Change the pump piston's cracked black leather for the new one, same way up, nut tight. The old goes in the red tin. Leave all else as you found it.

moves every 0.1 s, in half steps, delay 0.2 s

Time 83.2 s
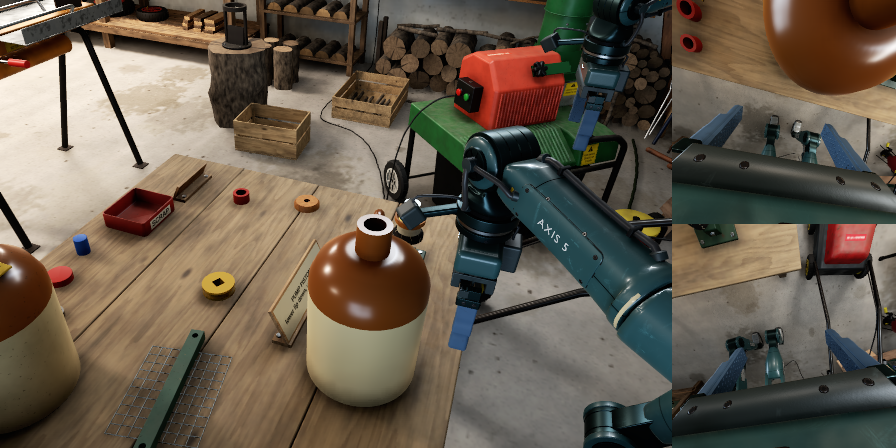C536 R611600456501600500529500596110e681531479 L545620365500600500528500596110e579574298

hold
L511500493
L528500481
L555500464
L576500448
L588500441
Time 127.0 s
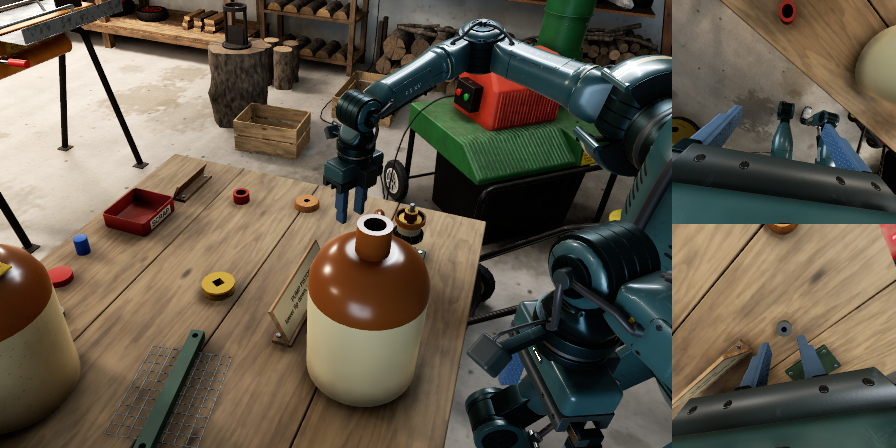C536 R514645456499600500573500568037e573576500 L554620324500600500489500599110e591576259

R551440475500480500500
R573468463500472500516
R590486457500468500500
R592496454500466498509
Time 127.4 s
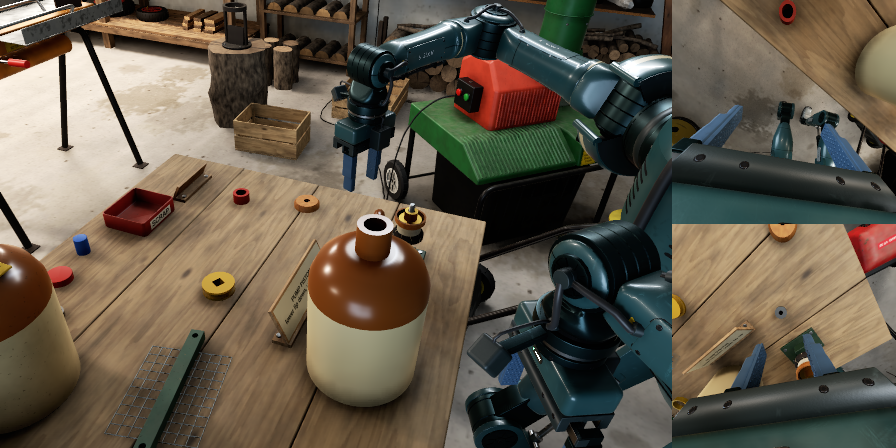C536 R520627453499600500568501574053e577570502 L554620324500600500489500599110e591576259

R577512462500472498500
R553530472500480498500
R529552484500488498500
R511564493
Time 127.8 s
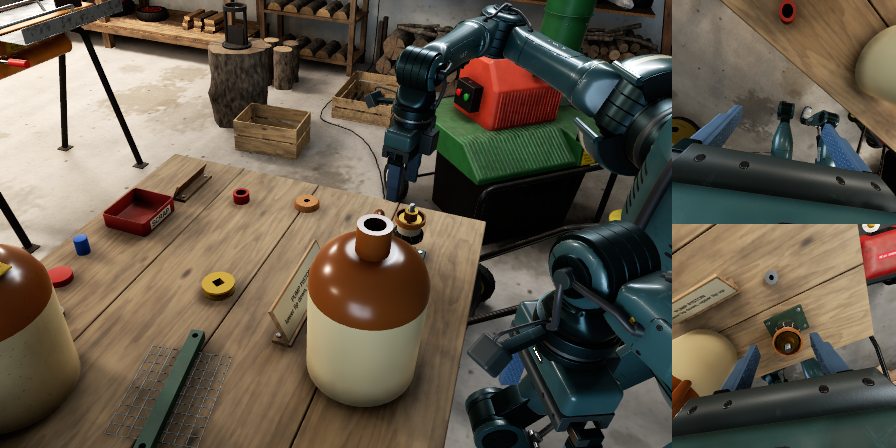C536 R537626444499600500550500587070e581571505 L554620324500600500489499599110e591576259

R504558499e495510497
R502542500500500500497
R500520500
R500508500
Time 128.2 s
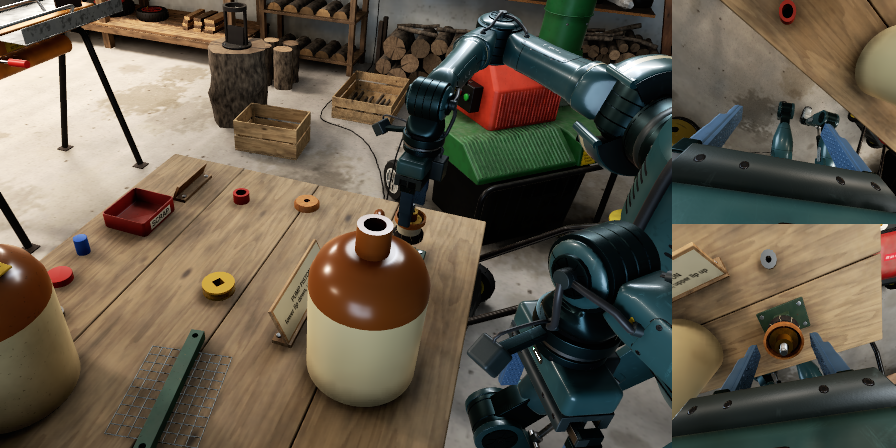C536 R542637442500600500545500589070e581574505 L554620324500600500489500599110e591576259

hold
R498500500500500500485
hold
R500500500
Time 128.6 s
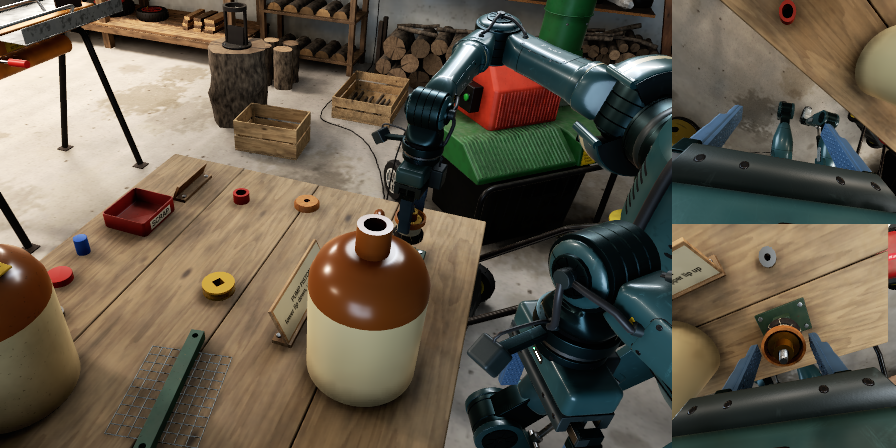C536 R542640442500600500545500589067e581575505 L554620324500600500489500599110e591576259

hold
hold
R500500500500500500495
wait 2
R500480500
R500454500
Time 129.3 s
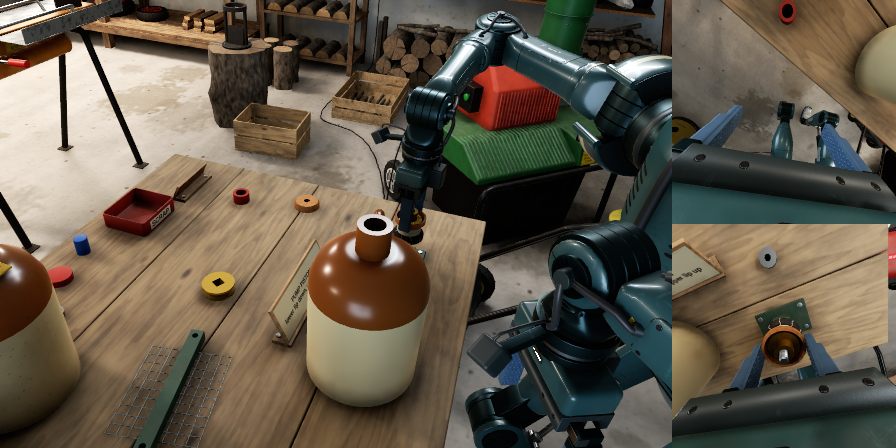C536 R541640442500600500545500589056e581575505 L554620324500600500489500599110e591576259

R501424498
R504410493
R508424475
R516452455
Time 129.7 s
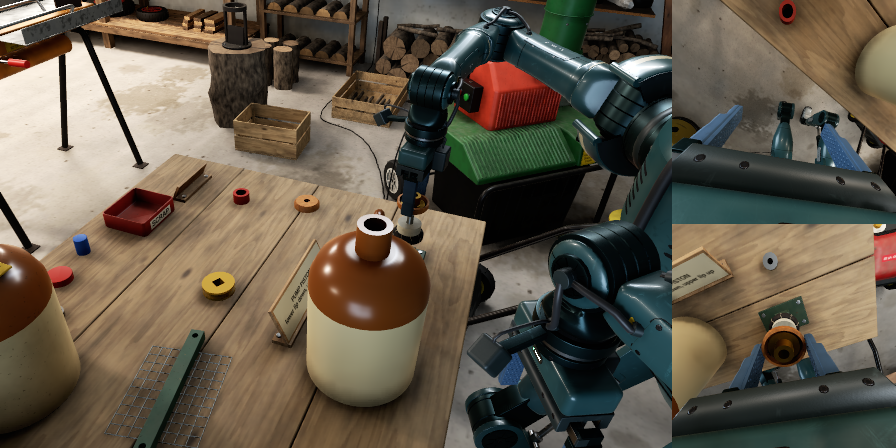C536 R542629442500600500545500589056e582572505 L554620324500600500489500599110e591576259

R526488430e456472466
R533514411e443474452
R534530407e436482444
R532538416e441492447
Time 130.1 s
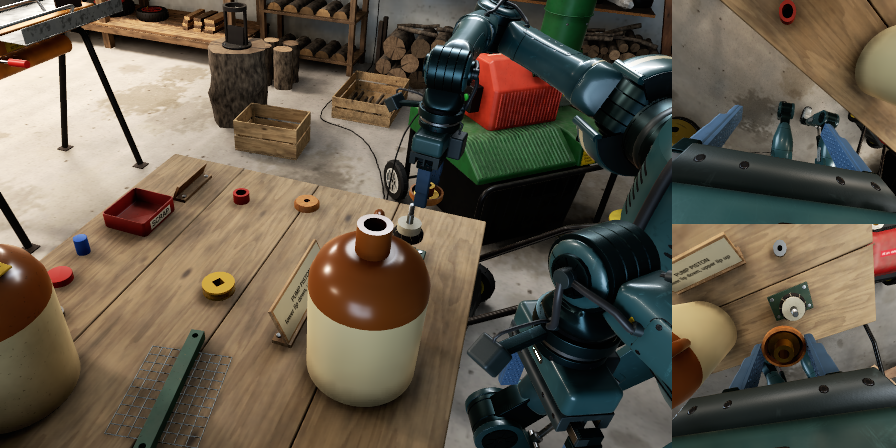C536 R546621431500600500545500589056e577567501 L554620324500600500489500599110e591576259

R524546438498500500500
R515556461
R504564484
R501570496
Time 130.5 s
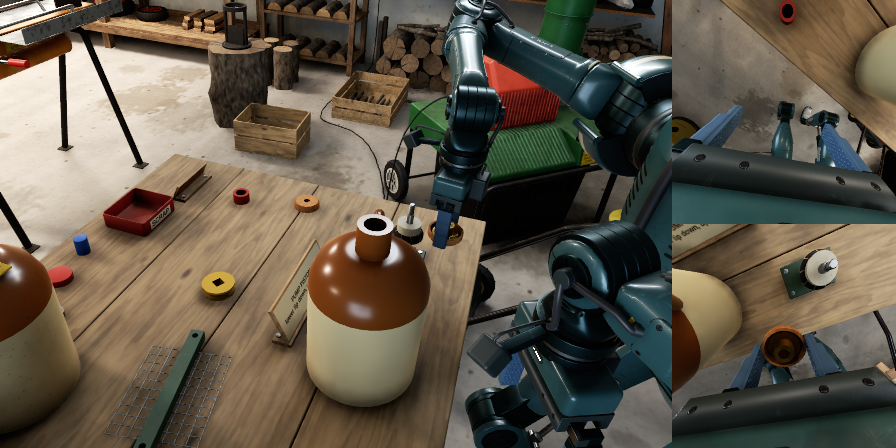C536 R551630416500600500545500589056e564565490 L554620324500600500489500599110e591576259

R500572500
R500572500
R500572500e490532494
R500570500e489526490
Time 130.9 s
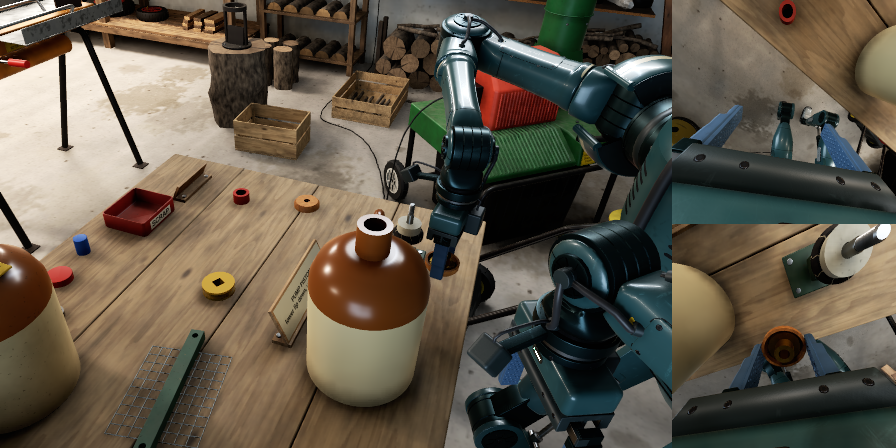C536 R552644415500600500545500589056e561572487 L554620324500600500489500599110e591576259

R500566500
R500562500
R500550500
R498536500
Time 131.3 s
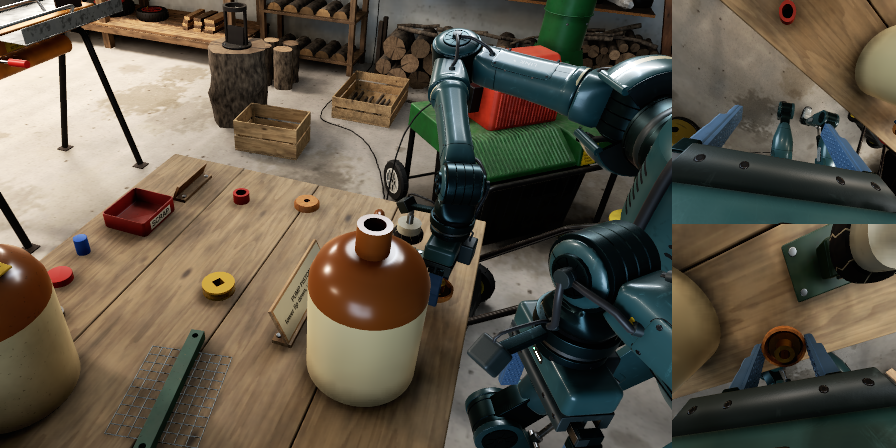C536 R552659415500600500545500589056e558578485 L554620324500600500489500599110e591576259

R500520500
R500512500500500500510
hold
hold
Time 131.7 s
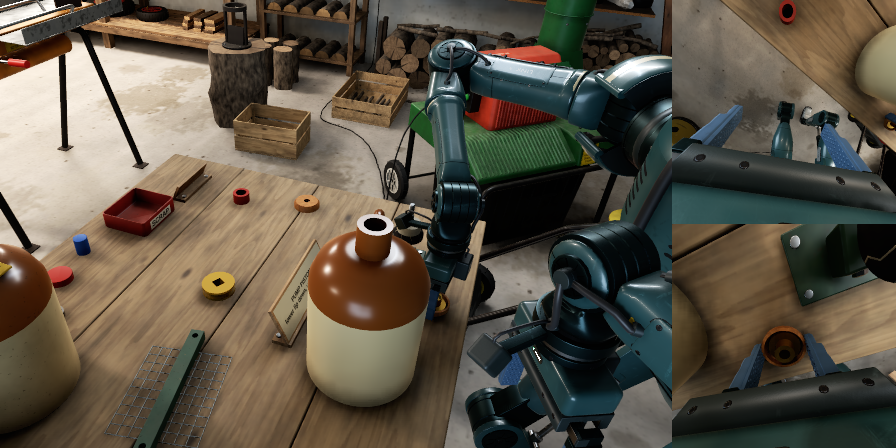C536 R552666415500600500545500589057e558583484 L554620324500600500489500599110e591576259

hold
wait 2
R500480500
R500456500
R500428500
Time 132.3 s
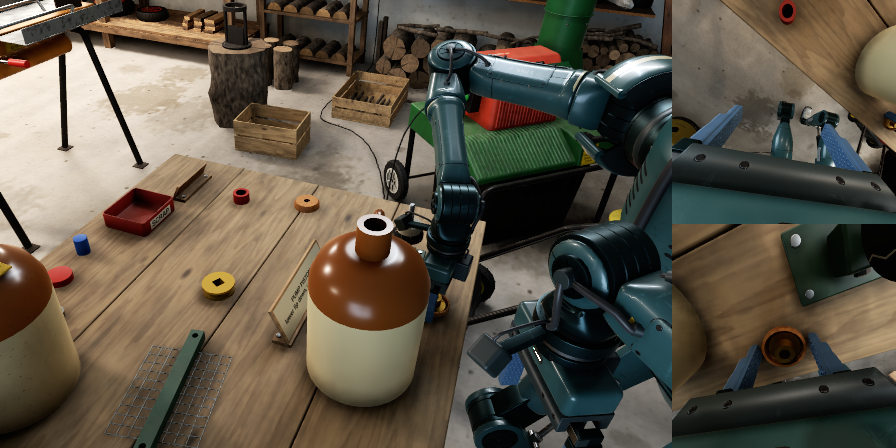C536 R552666415500600500545500589066e557583484 L554620324500600500489500599110e591576259

R500406502
R500396502e516444513
R500394502
R497398505
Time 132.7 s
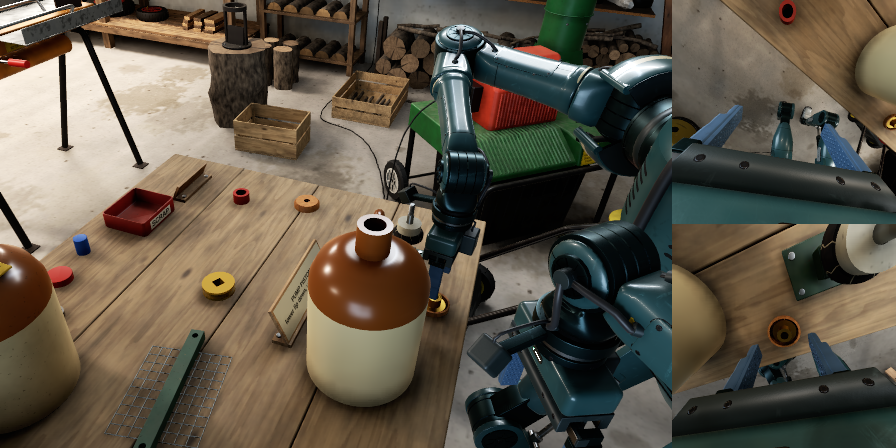C536 R552650415500600500545500589066e559577486 L554620324500600500489500599110e591576259

R493408514500500500497
R487432538
R476454562
R468476584
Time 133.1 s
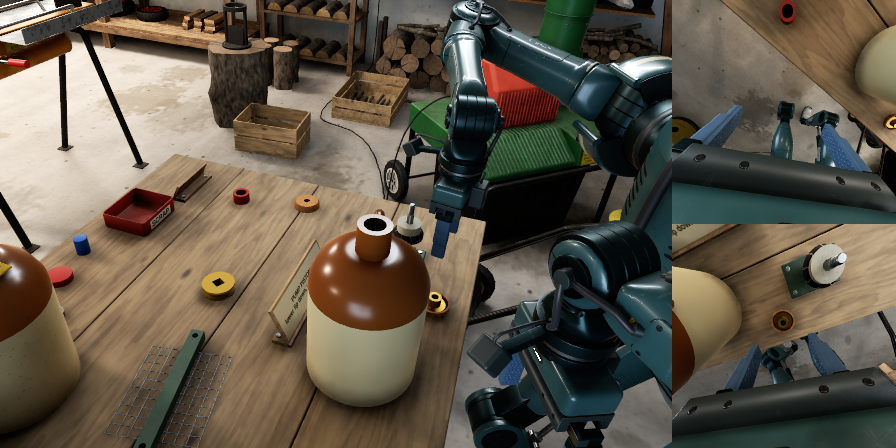C536 R551630417500600500545501589063e564567489 L554620324500600501489499599110e591576259

R464490594502500500496e563512554
R468504586
R474516570
R484538545
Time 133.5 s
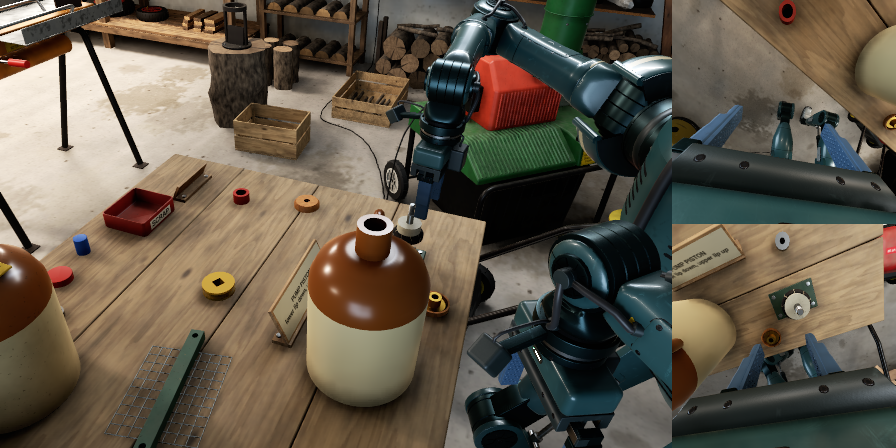C536 R544625434500600499545501589059e576568500 L554620324500600501489499599110e591576259

R489554523500500500497
R496564507
R499566502
R502554500
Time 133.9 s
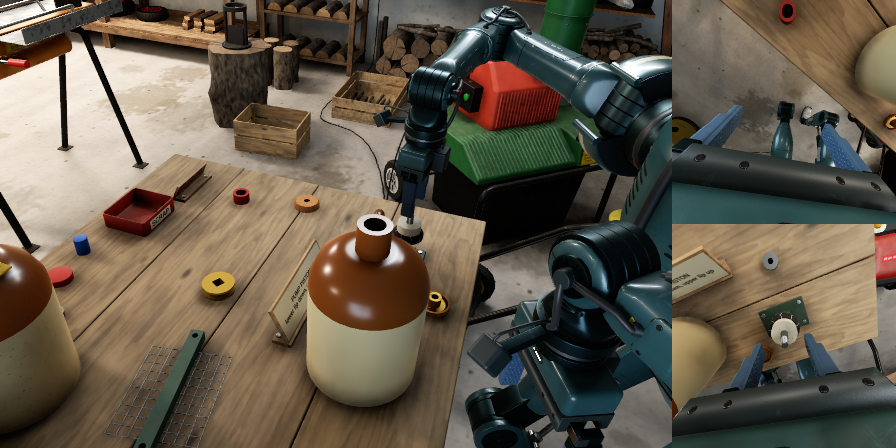C536 R541633442500600500545500589056e582572505 L554620324500600500489499599110e591576259

R501538498
R500518498
hold
R500500500
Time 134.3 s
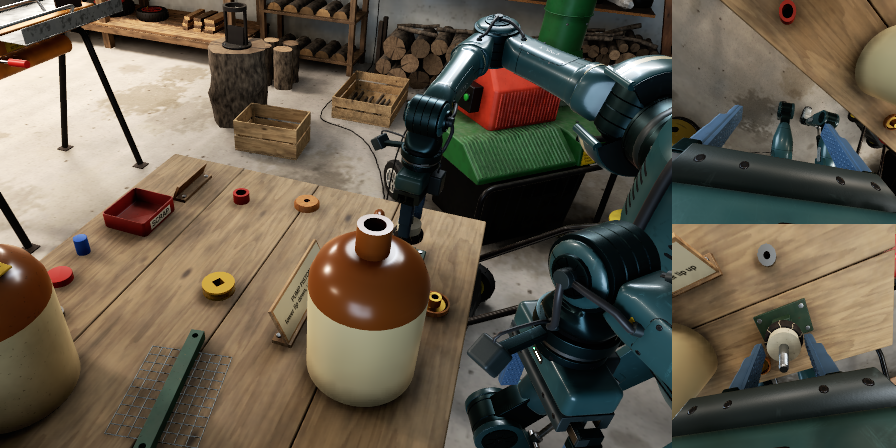C536 R541644442500600500545500589056e581576505 L554620324500600500489500599110e591576259

R500500500500500500484
hold
hold
hold
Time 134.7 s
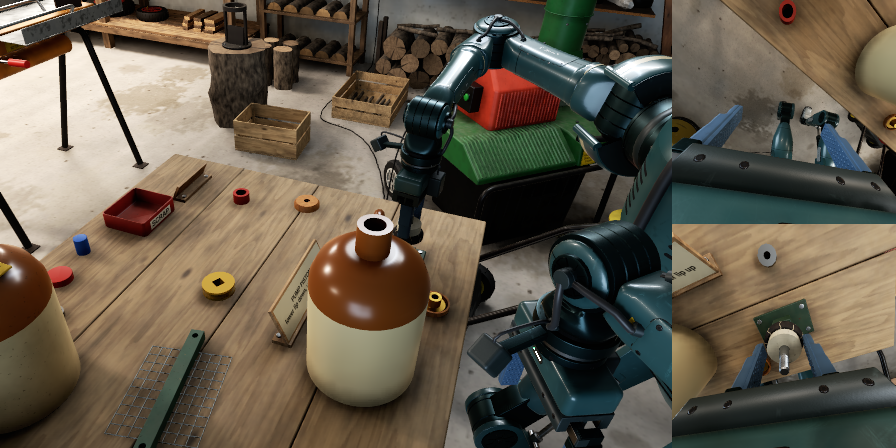C536 R541644442500600500545500589047e580576505 L554620324500600500489500599110e591576259

hold
R502500500500500500496
hold
R500500500
hold
R500496500
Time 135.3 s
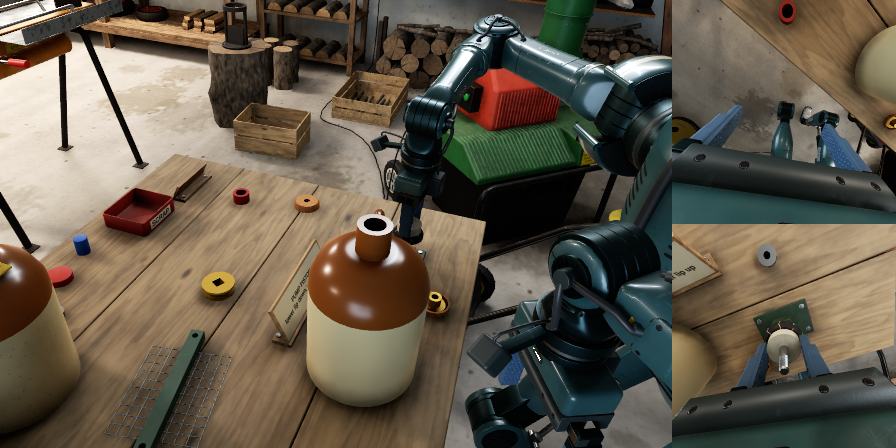C536 R541644442500600500545500589043e580576505 L554620324500600500489500599110e591576259

R500476500
R500450500
R500418500e506470499
R499402504
R494410518500498500500
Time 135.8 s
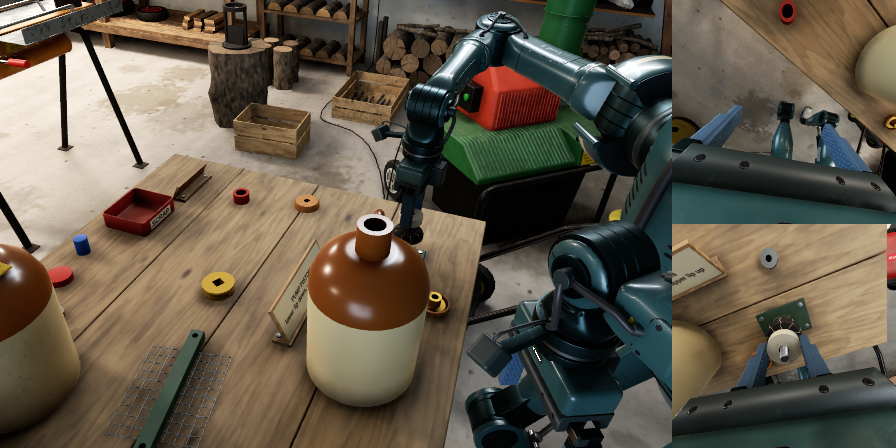C536 R541637442500600500545501589043e581575505 L554620324500600500489500599110e591576259

R487438538500494498500
R475476566501488498500
R468508586502484500500
R465532598502484500500
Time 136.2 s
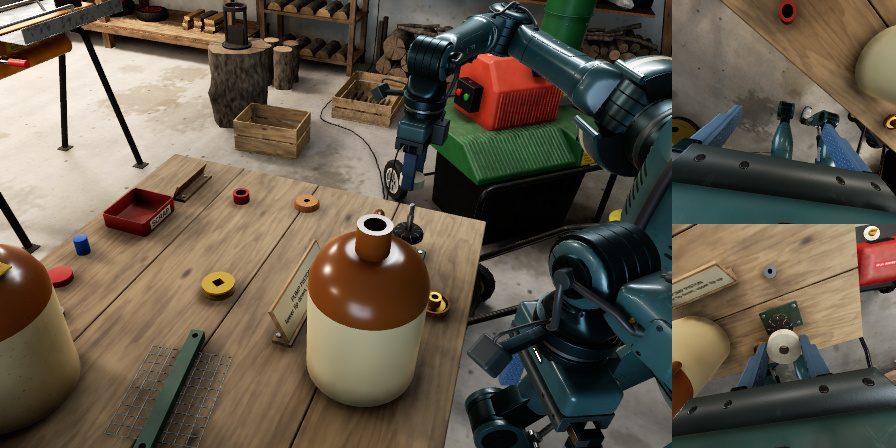C536 R539621448500600499542501591043e584570506 L554620324500600500489499599110e591576259

R467544591500484500500
R476564568500488502500
R484584543502492501500
R492602518
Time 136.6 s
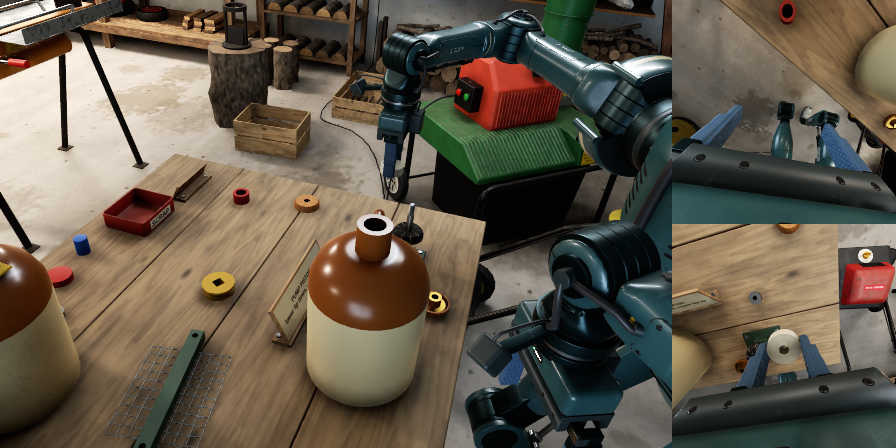C536 R532628466500600499531501595043e592575510 L554620324500600501489499599110e591576259

R497610505e491512496
R500614500e484510494
R500606500
R500582498
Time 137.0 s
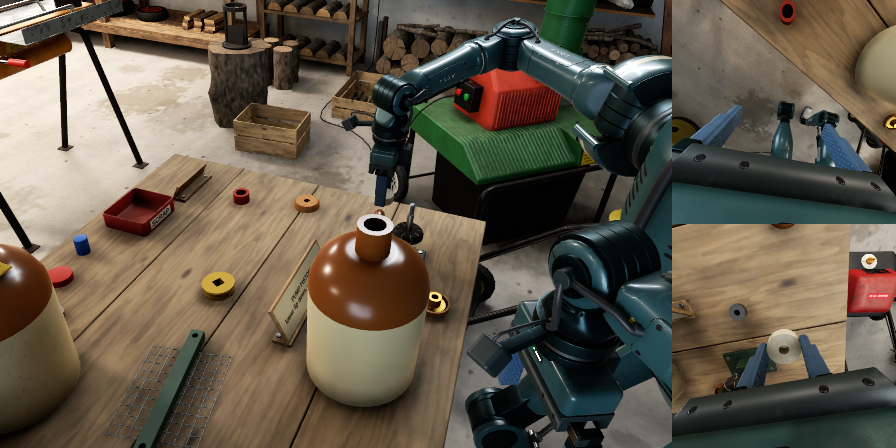C536 R531649470500600500529500596043e592579511 L554620324500600500489500599110e591576259

R500558498
R500532500
R500514500500500500510
R500504500500498500509
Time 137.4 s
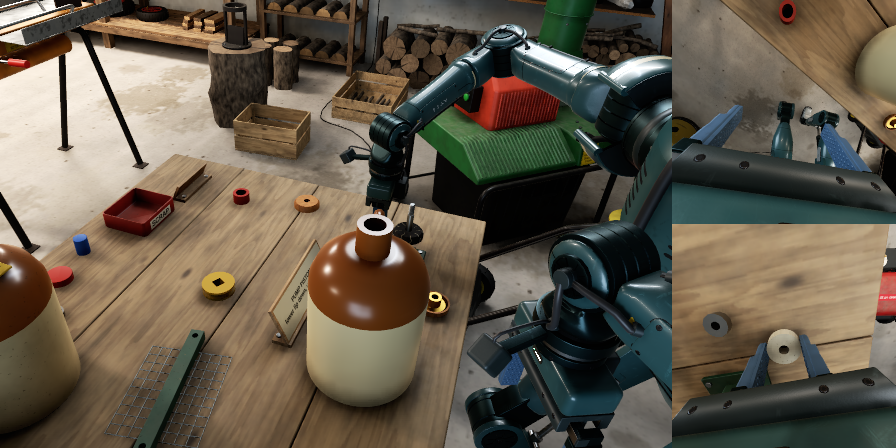C536 R531665470500600500529500596043e588581509 L554620324500600500489500599110e591576259

hold
hold
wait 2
R500478500
R500452500
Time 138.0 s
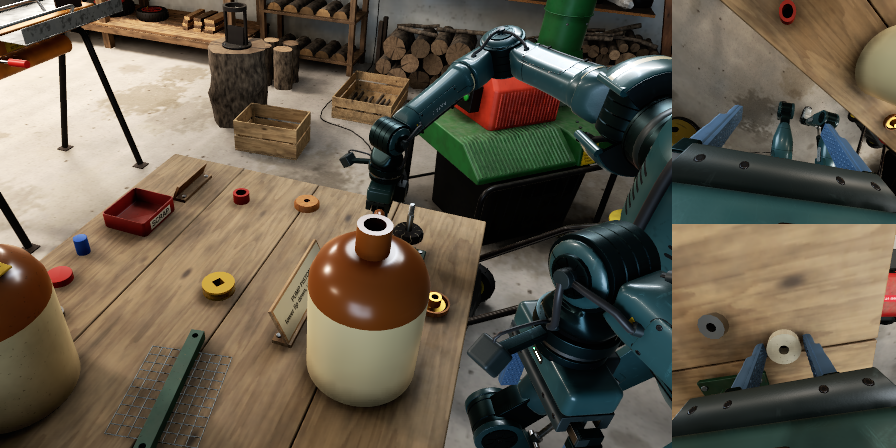C536 R531666470500600500528500596052e587582509 L554620324500600500489500599110e591576259

R500420500
R500398500500502500500
R500390500
R501390498500500498503
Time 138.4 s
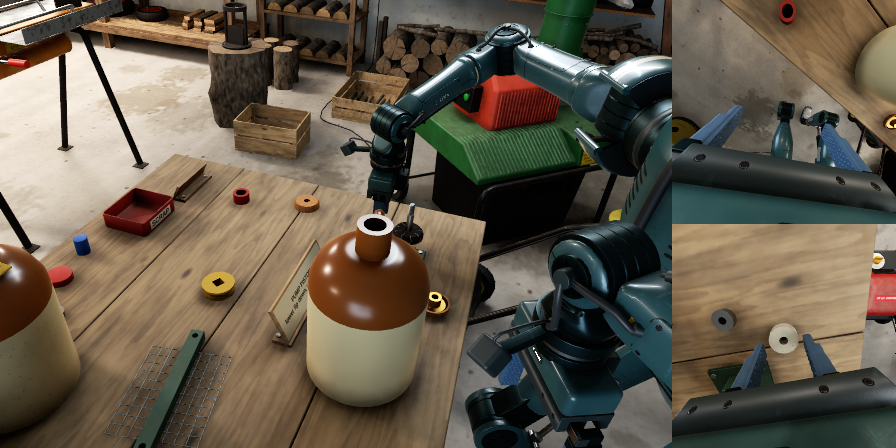C536 R531657470500600500528500596052e590580510 L554620324500600500489500599110e591576259

R505398488500502498500
R510412475500504500508e497476497
R520440448500510500500
R528464423500514500507
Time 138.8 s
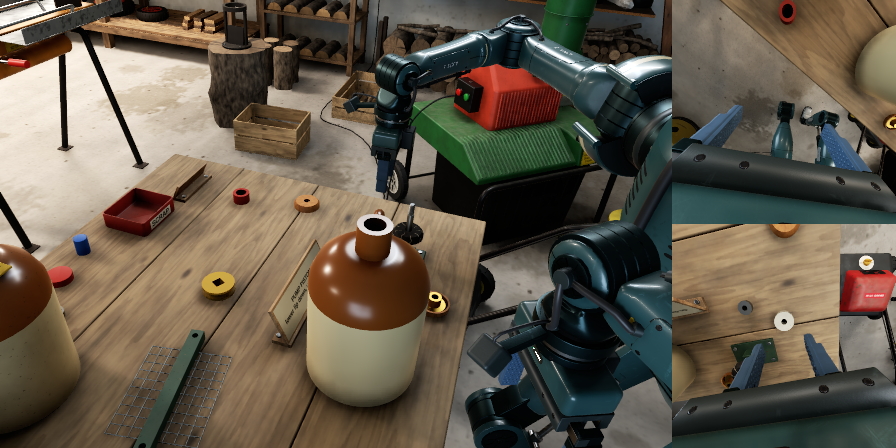C536 R531634469500600500529500596055e593577511 L554620324500600500489500599110e591576259

R534484407500516500500
R536496404500518500503
R530514420498514500500
R521532443498510499500
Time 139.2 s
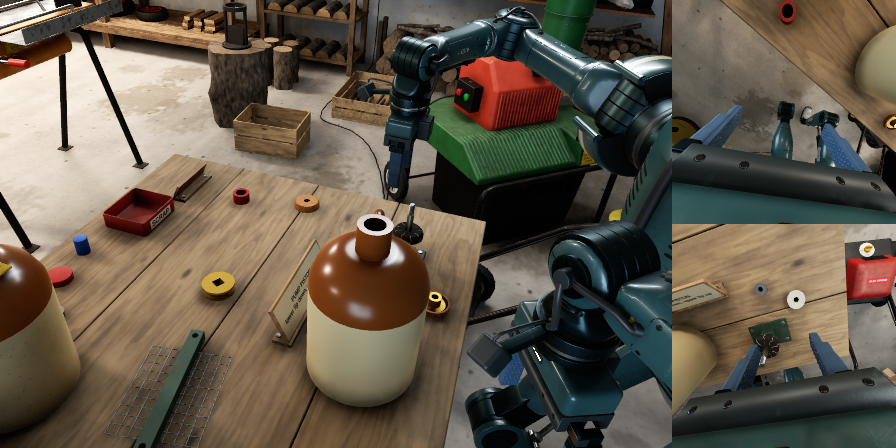C536 R537625455500600500538500593068e588573509 L554620324500600500489500599110e591576259

R511552470
R503566489500502500497
R500574500e493514498
R500570500
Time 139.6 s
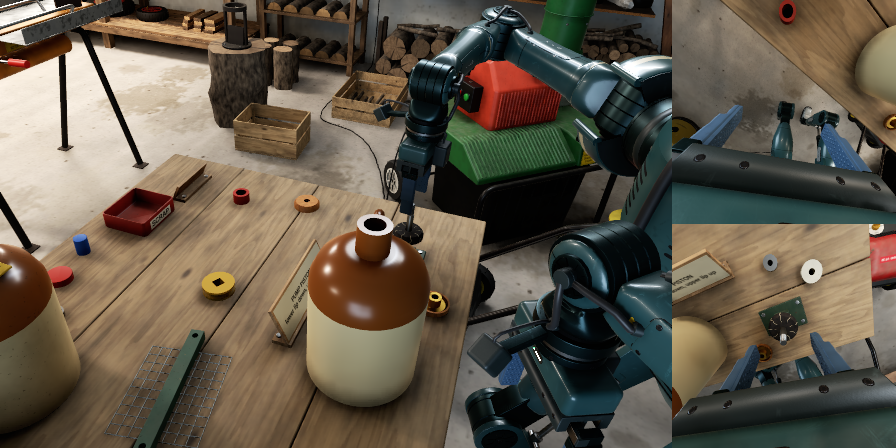C536 R541631442500600500545500589072e582572505 L554620324500600500489500599110e591576259

R500558500
R500542500
R498520500
hold
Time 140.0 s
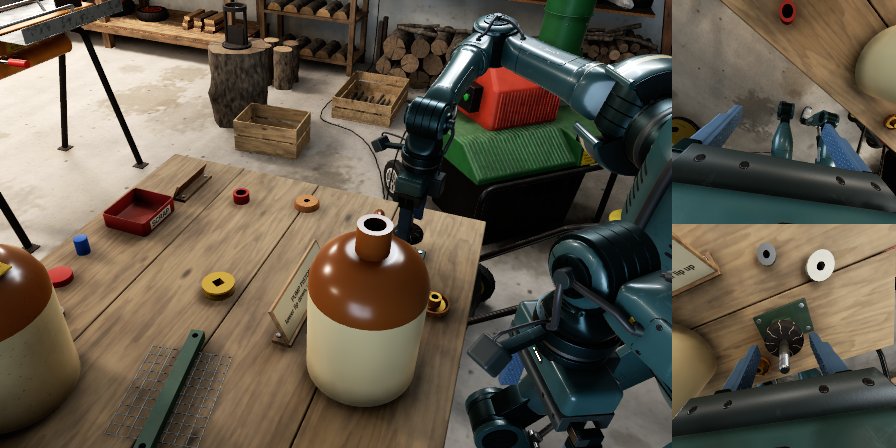C536 R542645442500600500545500589069e580576504 L554620324500600500489500599110e591576259

R500500500
R500500500500500500484
hold
hold
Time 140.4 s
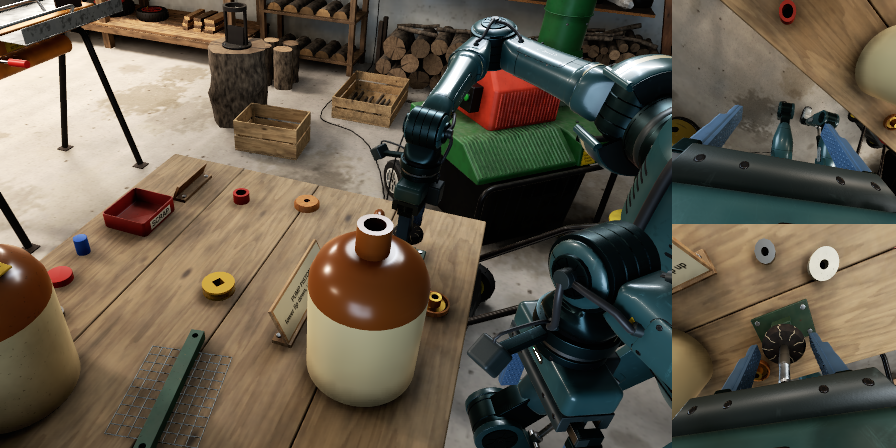C536 R542648442500600500545500589069e579577504 L554620324500600500489500599110e591576259

hold
hold
hold
R500480500500500500496
R500456500
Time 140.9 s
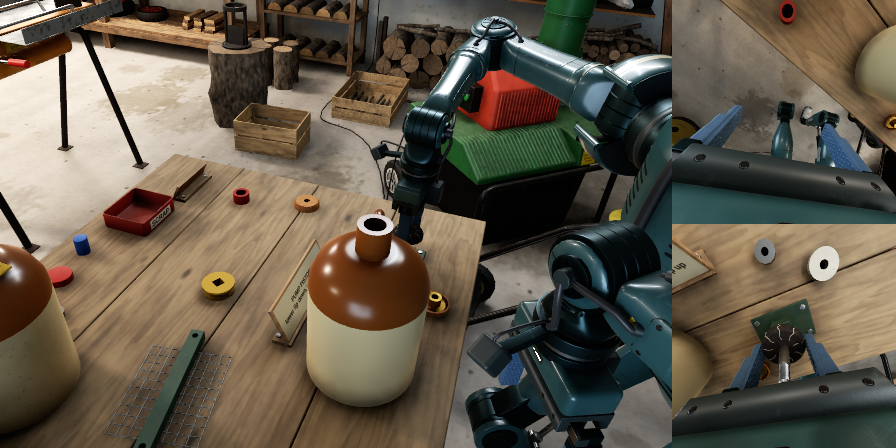C536 R542648442500600500545500589056e579577504 L554620324500600500489500599110e591576259

R500424500
R499406502
R493398512
R485402524e516474506
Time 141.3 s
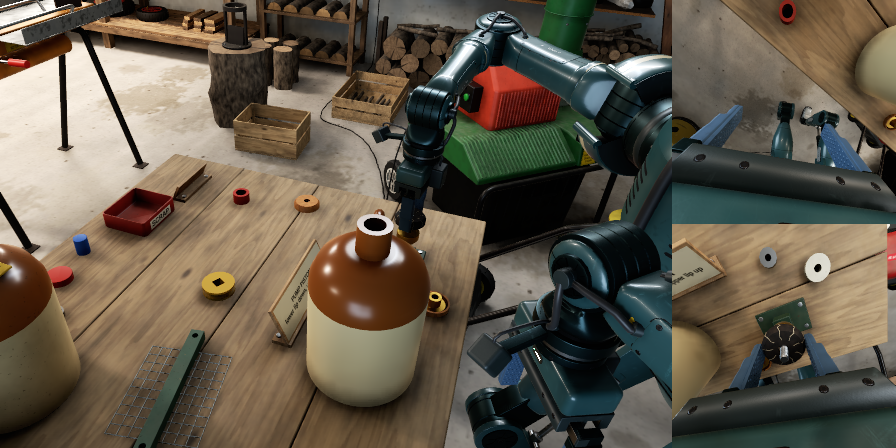C536 R541637442500600500545500589056e581575505 L554620324500600500489500599110e591576259

R473416542e518478508
R463430559e516484504
R452452572
R446474580
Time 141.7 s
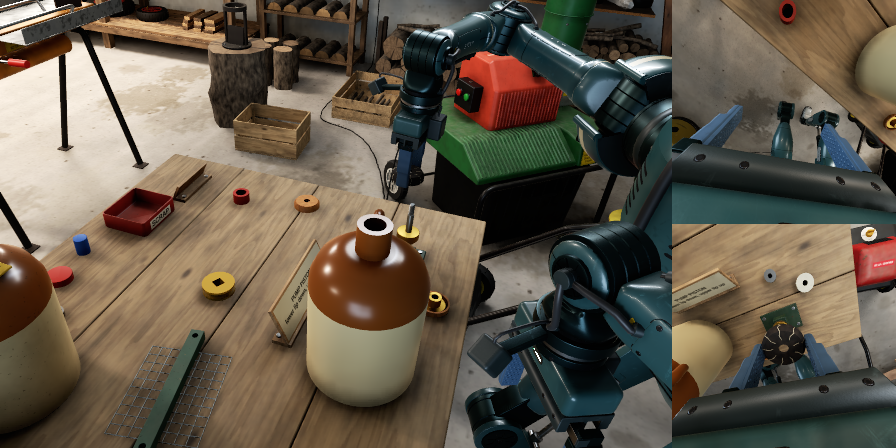C536 R537618449500600500545500589056e584570506 L554620324500600501489499599110e591576259

R441496585
R441510585
R441526585
R442536582500498500500
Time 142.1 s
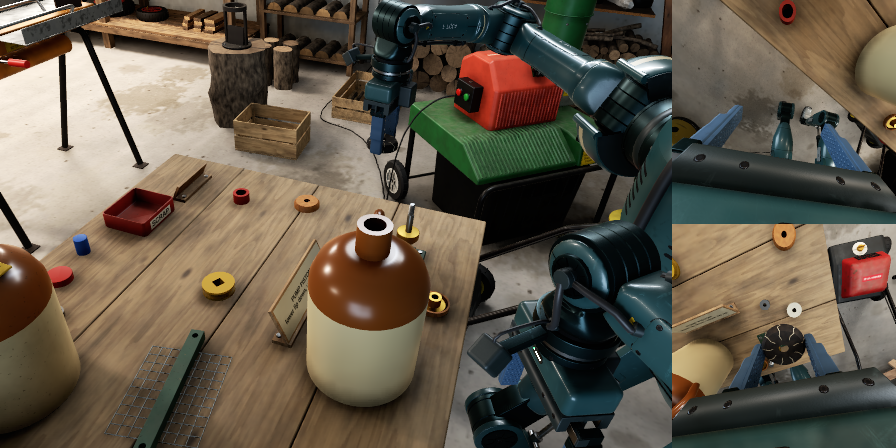C536 R526613465500600500545500589056e586570507 L554620324500600501489499599110e591576259

R442544581
R444546574502498501500e481502490
R455540561502498501500
R467528541
